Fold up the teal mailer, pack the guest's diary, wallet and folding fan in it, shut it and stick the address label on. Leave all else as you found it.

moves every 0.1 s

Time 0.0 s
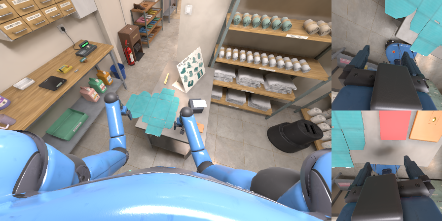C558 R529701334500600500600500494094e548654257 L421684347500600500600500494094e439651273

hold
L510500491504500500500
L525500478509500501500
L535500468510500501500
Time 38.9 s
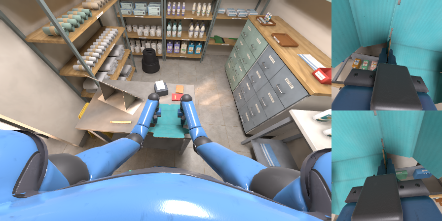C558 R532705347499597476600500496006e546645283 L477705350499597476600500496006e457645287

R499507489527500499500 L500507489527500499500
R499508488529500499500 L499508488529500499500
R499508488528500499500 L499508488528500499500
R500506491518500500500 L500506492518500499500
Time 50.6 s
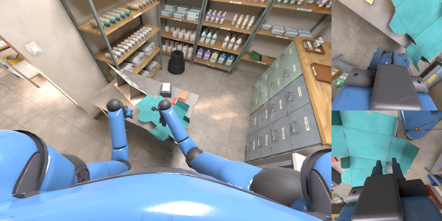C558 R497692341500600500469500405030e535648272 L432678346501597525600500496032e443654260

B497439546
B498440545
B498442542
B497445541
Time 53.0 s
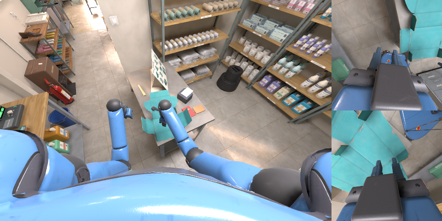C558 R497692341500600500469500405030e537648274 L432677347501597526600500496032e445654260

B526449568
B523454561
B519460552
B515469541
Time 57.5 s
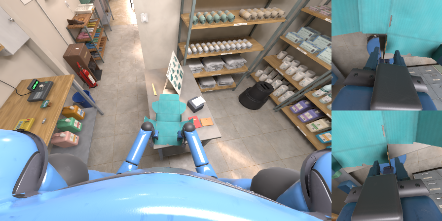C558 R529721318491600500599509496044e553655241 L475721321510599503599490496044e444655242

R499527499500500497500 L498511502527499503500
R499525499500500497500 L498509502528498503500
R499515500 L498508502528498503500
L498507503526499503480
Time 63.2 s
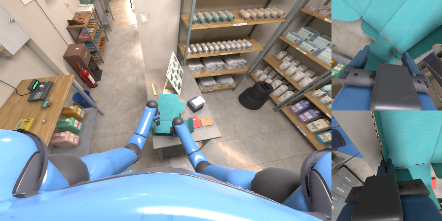C558 R518726331499600499503501600007e546654258 L475710359500600505546504411094e454650278

L500502531501534501500
L500503532500534501500
L500503530500531502500
L500502518500519501500
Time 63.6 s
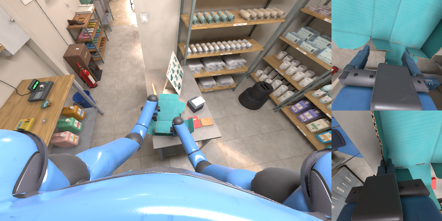C558 R518726331499600499503501600007e546653258 L476711371500600505500505400094e456643291

L500500507500507500500
hold
hold
hold
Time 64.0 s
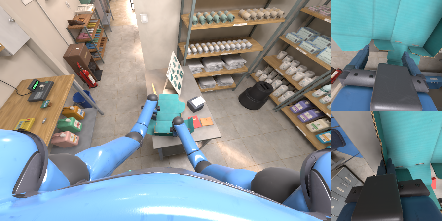C558 R518726331499600499503501600007e546653258 L476711372500600505498505400094e456643292

hold
L499502502
L499503503
hold
hold
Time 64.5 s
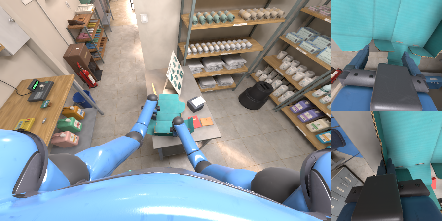C558 R518726331499600499503501600007e546653258 L476711372500600505498505400094e456642292

hold
L500512501
L500524502
L500528502
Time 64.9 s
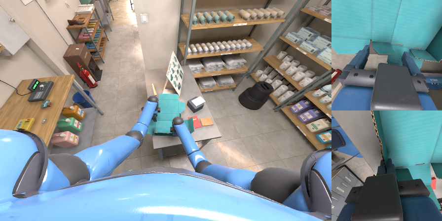C558 R518726331499600499503501600007e546653258 L476718372500600505498505400094e457642294

L499526502
L499518496
L499508489
L500499484499500500500
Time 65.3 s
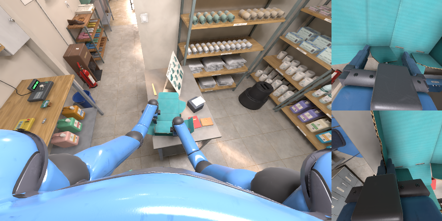C558 R518726331499600499502501600007e546653258 L476723370501600506498506400094e457642293

L499493482497500500486
L499491483495500501500
L499492485494500501500
L499494483493500500500
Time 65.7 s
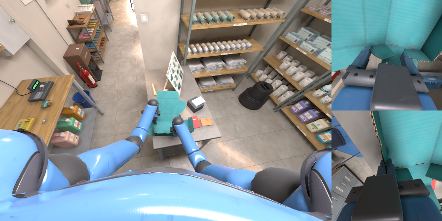C558 R518726331499600499501501600007e546653258 L476717364500600503498503400081e456645287

L498498478492500500480
L499502479492500500500
L500506481492500500500
L500509480
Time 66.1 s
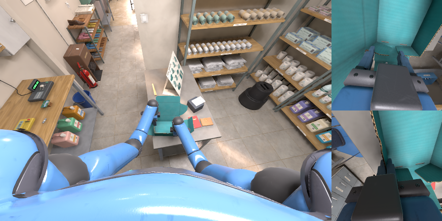C557 R518726331499600499501501600007e546653259 L476716357500600496498496400067e455647284

L499511479
L499512481
L499512486
L499511489499500500500
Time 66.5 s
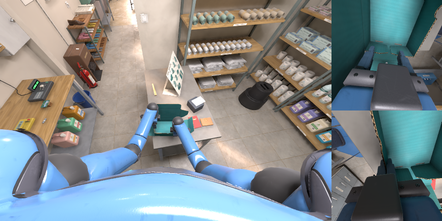C558 R518726331499600499501501600007e546653259 L476717352500600497498497400068e454650278

L499512490502500500492
L499511491500500499500
L499511492498500499500
hold
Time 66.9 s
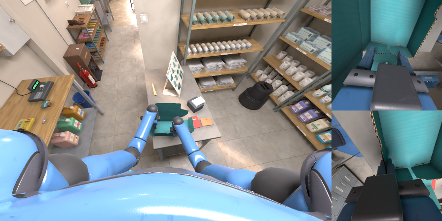C558 R518726331499600499501501600007e546653258 L476717351500600502498502400065e453651274

L499511493
hold
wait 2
R500508498499502499519
R500506498
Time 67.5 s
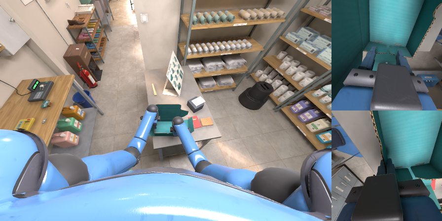C558 R518726331499600499501501600007e546653258 L476717351500600501497501400059e453651274

R500505498
R500502498
R500488498
R502469501500501499540
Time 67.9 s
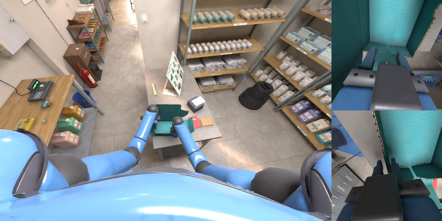C558 R518725330500600498502502600026e546654257 L476717350500600501497501400059e453651274

R511462505500500500540
R523465509500500500528
R537476514
R548487518
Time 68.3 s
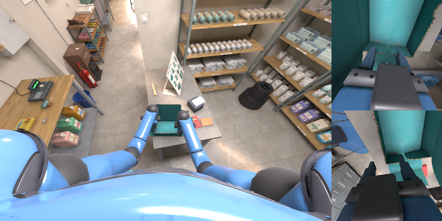C558 R525710332499600499502502600068e548654257 L476717350500600501497501400059e453651274

R553491520
R554492520
R553492520
R552493519500501499500
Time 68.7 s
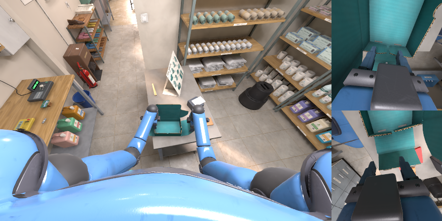C558 R551705341499600498502502600068e552653263 L476717350500600501497501400059e453651274

R544496517502506501500
R533500514503513504500
R519502510504521509500
R509502507506528512500
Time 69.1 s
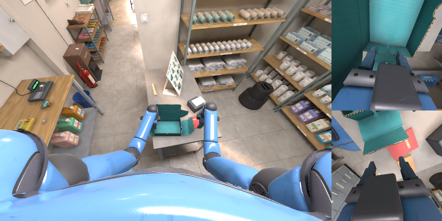C558 R565704347494600502516500599068e557651267 L476717350500600501497501400059e453651274

R504502505506531514500
R502503505504532515500
R503503506503532516500
R503503506503532517500
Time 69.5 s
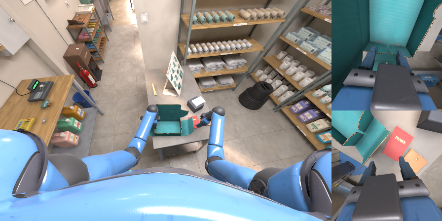C558 R567705349474595518564503577068e559652262 L476717350500600501498501400059e453651274

R503504505502533518500
R503503506501533518500
R504503506501532519500
R504503506501532521500
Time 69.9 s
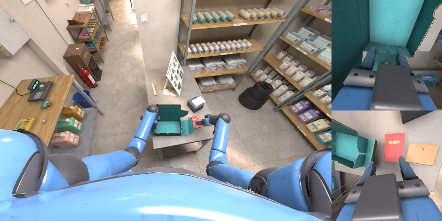C558 R569707352462585537590524537068e560654257 L476717350500600501498501400059e453651274

R504502506500533522500
R505502505499531521500
R503502504500518513500
R501501502500506504500
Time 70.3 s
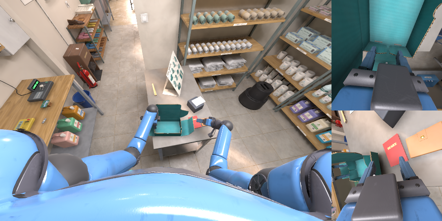C558 R571707353458574553587550500068e559654252 L476717350500600501498501400059e453651274

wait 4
R499501501
hold
R499501501
hold
hold
